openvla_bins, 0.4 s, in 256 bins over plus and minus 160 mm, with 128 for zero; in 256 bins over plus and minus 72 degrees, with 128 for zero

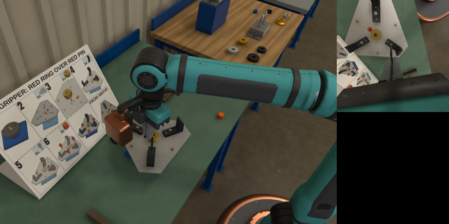R -58 61 830, -8 72 69, 71 52 -46, 4. Base. Camera 832, 8 -69 -72

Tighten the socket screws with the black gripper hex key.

127 132 133 128 128 128 0 128 128 128
